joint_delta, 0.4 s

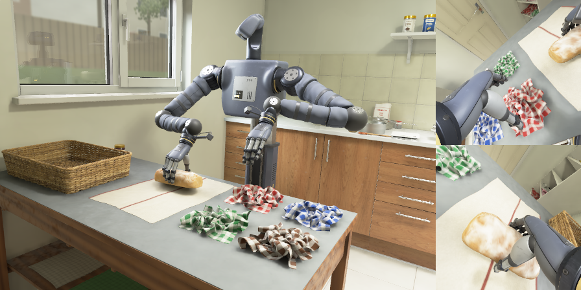R joints 43 27 -71 105 14 -81 71, 507 -60 51, 0 0 -100, 100 0 0, 87, tips 15 -9 124, 21 93 126, 4 93 126, -13 93 121, -27 90 109. L joints 32 64 -51 142 30 -83 67, 402 219 162, 0 0 -100, -100 1 0, 96, tips 15 12 123, 21 -106 124, 4 -106 125, -13 -107 122, -28 -104 102. Torso joints 753. Base. Camera 1492 786 463, -81 -55 -21, -56 82 4

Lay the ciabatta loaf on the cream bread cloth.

R499495499488497507499486t499511502i500495501m500495500r501497501l500500500 L500501500500500501500500t500500500 B500500500
